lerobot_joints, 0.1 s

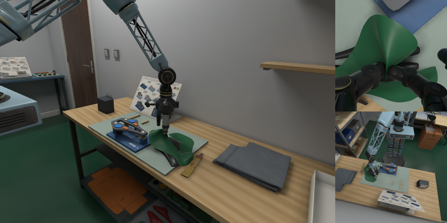R joints 9 48 -23 106 32 33 -90, 637 -290 108, 0 0 -100, 80 60 0, 0, tips 0 -19 178, 30 82 179, 0 3 171, -30 125 157. Torso joints 584. Base. Camera -36 -726 514, 79 50 -36, 55 -84 4
{"j1.pos": 9.1, "j2.pos": 47.5, "j3.pos": -22.9, "j4.pos": 105.9, "j5.pos": 31.6, "j6.pos": 32.8, "j7.pos": -89.5, "grip.pos": 0, "thumb_x.pos": 0.0, "thumb_y.pos": -18.8, "thumb_z.pos": 178.0, "index_x.pos": 30.3, "index_y.pos": 82.1, "index_z.pos": 178.6, "middle_x.pos": 0.0, "middle_y.pos": 3.4, "middle_z.pos": 171.5, "ring_x.pos": -30.3, "ring_y.pos": 124.6, "ring_z.pos": 157.1, "t1.pos": 583.6, "forward.pos": 0.0, "left.pos": 0.0, "turn_left.pos": 0.0}

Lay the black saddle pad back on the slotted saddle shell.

{"j1.pos": 11.4, "j2.pos": 47.0, "j3.pos": -20.4, "j4.pos": 105.6, "j5.pos": 32.6, "j6.pos": 33.0, "j7.pos": -92.1, "grip.pos": 0, "thumb_x.pos": 0.0, "thumb_y.pos": -12.8, "thumb_z.pos": 176.2, "index_x.pos": 30.3, "index_y.pos": 82.4, "index_z.pos": 178.5, "middle_x.pos": 0.0, "middle_y.pos": -7.7, "middle_z.pos": 165.4, "ring_x.pos": -30.3, "ring_y.pos": 123.7, "ring_z.pos": 157.6, "t1.pos": 583.5, "forward.pos": 0.0, "left.pos": 0.0, "turn_left.pos": 0.0}
